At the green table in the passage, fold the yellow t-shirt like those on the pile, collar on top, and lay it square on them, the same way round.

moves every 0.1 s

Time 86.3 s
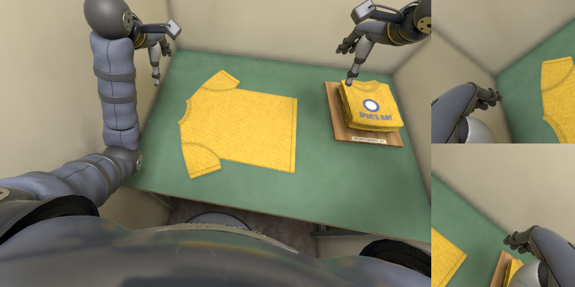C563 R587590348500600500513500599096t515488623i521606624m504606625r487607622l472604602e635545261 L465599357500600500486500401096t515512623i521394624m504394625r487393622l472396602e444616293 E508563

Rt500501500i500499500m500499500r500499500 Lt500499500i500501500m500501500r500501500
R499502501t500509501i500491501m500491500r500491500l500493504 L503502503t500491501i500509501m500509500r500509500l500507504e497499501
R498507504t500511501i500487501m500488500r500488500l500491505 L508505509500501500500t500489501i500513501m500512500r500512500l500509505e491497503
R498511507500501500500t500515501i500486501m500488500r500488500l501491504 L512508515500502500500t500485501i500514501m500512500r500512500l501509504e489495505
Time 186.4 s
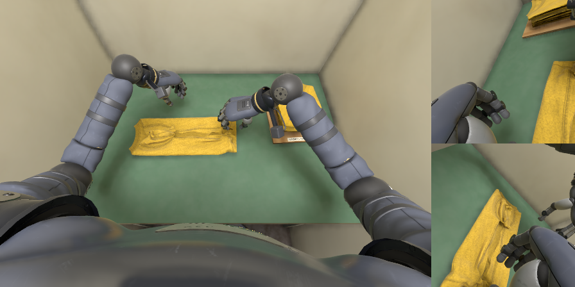C564 R519639331499599514400498505031t515523624i521570625m504570625r487570622l472572609e590614268 L467639360500600500433500426033t515477624i521429625m504429625r488428622l472426609e414616277 E507563

hold
hold
hold
L500501501
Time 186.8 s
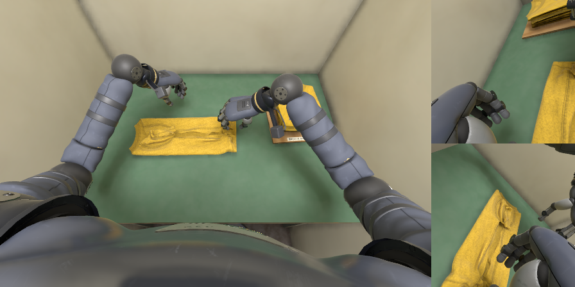C563 R519638332499599514400498504031t515523624i521570625m504570625r487570622l472572609e591614270 L468638361500600500433500426033t515477624i521429625m504429625r488428622l472426609e415616279 E507563

R500506502e500504500 L500506502e500504500
R500513501e500512500 L500513501e500512500
R500519499e500519499 L500519499e500519500
R500523499e500522499 L500523499e500522499
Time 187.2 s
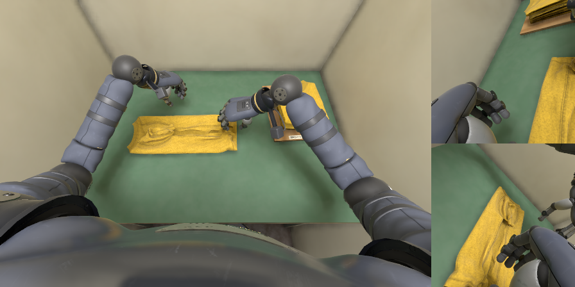C563 R519639332499599514400498504031t515523624i521570625m504570625r487570622l472572609e591613269 L467639361500600500433500426033t515477624i521429625m504429625r488428622l472426609e415615279 E507563

R500525500e500522499 L500525500e500522499
R501523500e500521499 L500523500e500521499
R501516500e500519501 L500516500e500519501
R500507500e500513502 Le500513502
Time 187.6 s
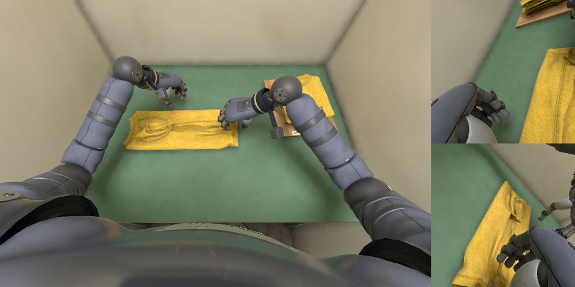C563 R519639332499599514400498505031t515523624i521570625m504570625r487570622l472572609e591613269 L467639361500600500433500426033t515477624i521429625m504429625r488428622l472426609e415615278 E507563

hold
L500500500
hold
hold
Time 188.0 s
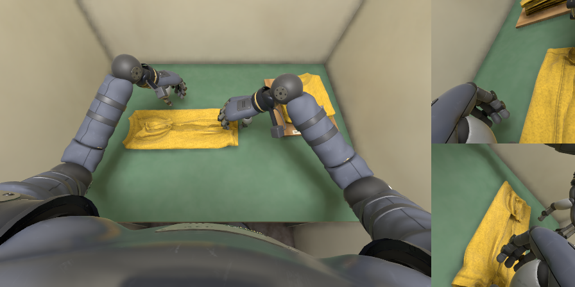C563 R519638332499599514400498504031t515523624i521570625m504570625r487570622l472572609e591614269 L467639361500600500433500426033t515477624i521429625m504429625r488428622l472426609e415616279 E507563

R499502499i500501500r500501500l500501500 L511500500500504500500
R499504498 L522501501500508500500
R499506497500499500500 L530502502500510500500
R499507497 L533503502500512500500
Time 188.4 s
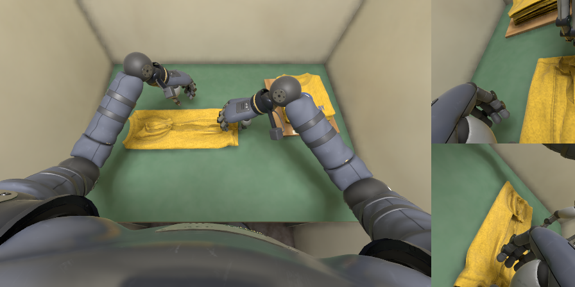C563 R518640331499599514400498504032t515523624i521571625m504570625r487571622l472573609e590615269 L477639361500600500424500435033t515477624i521429625m504429625r488428622l472426609e418616282 E507563

R498507497500499500500 L536503502500514499500
R498508497500499500500 L537504502500515499500
R497508497500499500500 L538506501501516499500
R497509496500499500500 L537507501501517500500
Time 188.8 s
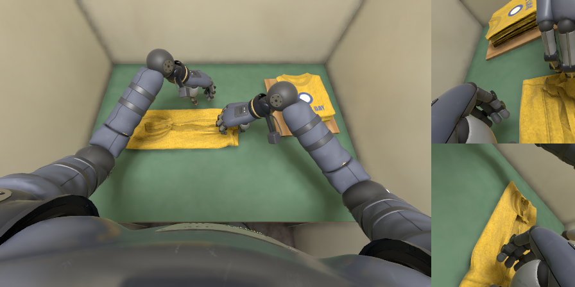C563 R517643330499599514400499502032t515523624i521571625m504570625r487571622l472573609e590616267 L494642362501600500411501454033t515477624i521429625m504429625r488428622l472426609e427615289 E507563

R497509496 L535508501500517500500
R498509496500499500500 L533509501500517499500
R498508496 L530510500500516499500
R497508497500499500500 L527509499500515499500
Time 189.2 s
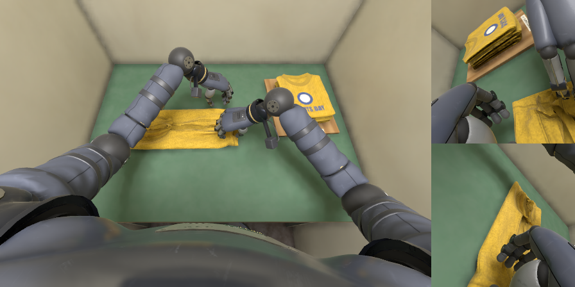C563 R516647328499599514400499501032t515523624i521571625m504570625r487571622l472573609e590617265 L507646362501600500402501478033t515477624i521429625m504429625r488428622l472426609e437612296 E507563

R497507497 L523509499501514499500
R498506497500499500500 L519510499501513499500
R499505498 L515509499500511500500
R499505498500499500500 L511506499500509500500
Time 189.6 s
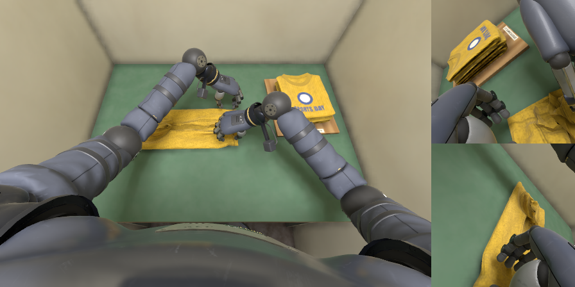C563 R515650327499599514400499500032t515523624i521571625m504570625r487571622l472573609e589617265 L515650362501600500400501496033t515477624i521429625m504429625r488428622l472426609e445609300 E507563

L506504500
L502501500
hold
L499500500500500500500
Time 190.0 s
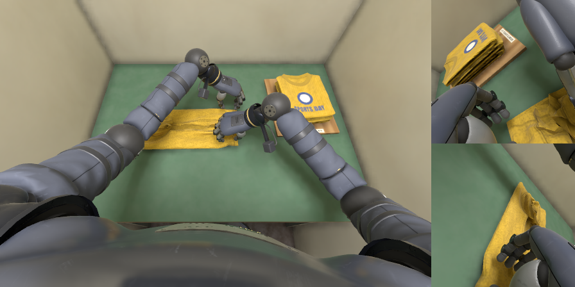C563 R515650327499599514400499499032t515523624i521571625m504570625r487571622l472573609e589618264 L516650362502600500400502499033t515477624i521429625m504429625r488428622l472426609e446608301 E507563

hold
R500501500
R499504500 L499504500
R498508499 L498509501
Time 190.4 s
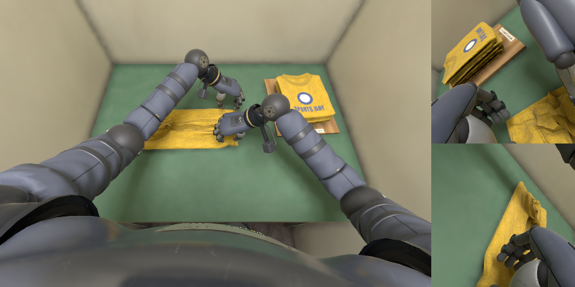C563 R515652327499599514400499499032t515523624i521571625m504570625r487571622l472573609e589618264 L516651362502600500400502499033t515477624i521429625m504429625r488428622l472426609e446608301 E507563

R498511499 L498512502
R499512499 L499512502
R499512499 L499512501
R499511500 L499511500
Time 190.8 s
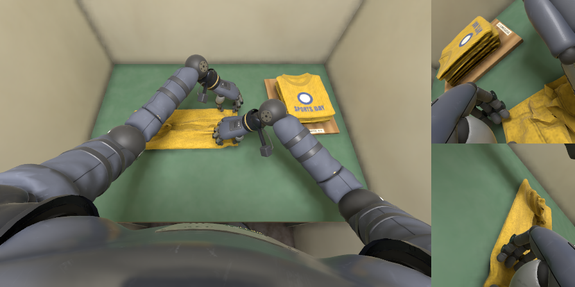C563 R514657327498599514400499499032t515523624i521571625m504570625r487571622l472573609e588619263 L515657363502600500400502499033t515477624i521429625m504429625r488428622l472426609e447609301 E507563

R500509500 L499509500
R500506500 L500506500
R500503499 L500503500
hold
